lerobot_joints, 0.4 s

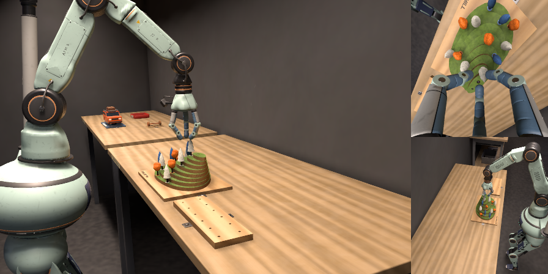R joints 9 17 112 1 46 -16, 433 -68 160, 0 0 -100, 99 11 0, 26, tips 0 -21 147, 19 11 146, -18 10 146. Torso joints 305. Base. Camera 0 -1280 397, 38 91 -19, 92 -39 -4
{"j1.pos": 8.9, "j2.pos": 16.5, "j3.pos": 111.8, "j4.pos": 1.2, "j5.pos": 45.9, "j6.pos": -15.8, "grip.pos": 19, "thumb_x.pos": 0.0, "thumb_y.pos": -21.5, "thumb_z.pos": 146.6, "index_x.pos": 18.6, "index_y.pos": 10.6, "index_z.pos": 146.3, "middle_x.pos": -18.0, "middle_y.pos": 10.5, "middle_z.pos": 146.2, "t1.pos": 305.0, "forward.pos": 0.0, "left.pos": 0.0, "turn_left.pos": 0.0}

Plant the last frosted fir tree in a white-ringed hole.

{"j1.pos": 8.9, "j2.pos": 3.7, "j3.pos": 116.1, "j4.pos": 1.0, "j5.pos": 54.6, "j6.pos": -15.6, "grip.pos": 39, "thumb_x.pos": 0.0, "thumb_y.pos": -35.5, "thumb_z.pos": 146.6, "index_x.pos": 31.6, "index_y.pos": 17.6, "index_z.pos": 146.3, "middle_x.pos": -31.1, "middle_y.pos": 18.5, "middle_z.pos": 146.2, "t1.pos": 305.0, "forward.pos": 0.0, "left.pos": 0.0, "turn_left.pos": 0.0}
